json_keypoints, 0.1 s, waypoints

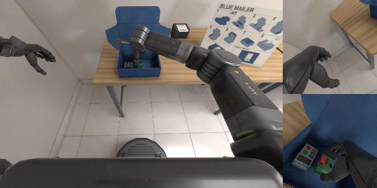R 609 24 928, 0 0 -100, 100 4 0, 80, tips 15 2 124, 21 97 125, 4 98 125, -12 97 122, -27 91 108. L 464 451 1012, 0 0 -100, -100 1 0, 73, tips 15 -3 124, 21 -91 126, 4 -91 125, -12 -91 122, -27 -92 108. Base. Head 0 55. Camera 90 3 1354, 53 0 -85, 0 -100 0
{"right": {"points": [609.5, 23.6, 1048.0, 559.0, 22.0, 928.2, 659.2, 25.9, 927.9], "thumb": [14.9, 1.9, 124.3], "index": [20.8, 96.6, 125.2], "middle": [3.9, 97.6, 125.1], "ring": [-12.1, 97.2, 121.5], "little": [-27.2, 91.2, 108.5]}, "left": {"points": [463.8, 451.2, 1132.4, 417.8, 451.2, 1012.3, 510.5, 450.7, 1012.6], "thumb": [15.3, -3.1, 124.4], "index": [20.9, -90.7, 125.8], "middle": [3.8, -90.8, 125.3], "ring": [-12.3, -91.2, 121.6], "little": [-27.4, -92.3, 108.0]}, "base": [0.0, 0.0, 0.000], "head": [-0.002, 0.959]}

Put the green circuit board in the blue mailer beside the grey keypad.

{"right": {"points": [609.1, 23.4, 1014.8, 566.4, 22.1, 894.7, 652.1, 25.4, 894.8], "thumb": [15.4, 17.7, 124.0], "index": [20.3, 86.7, 126.3], "middle": [4.0, 94.3, 125.2], "ring": [-12.6, 94.4, 121.4], "little": [-27.6, 92.6, 107.9]}, "left": {"points": [462.9, 450.3, 1133.3, 417.0, 450.5, 1013.1, 509.9, 450.0, 1013.5], "thumb": [15.5, -3.0, 124.3], "index": [20.8, -90.8, 125.8], "middle": [3.8, -91.0, 125.3], "ring": [-12.2, -91.4, 121.6], "little": [-27.4, -92.6, 108.5]}, "base": [0.8, -0.2, 0.000], "head": [-0.018, 0.947]}
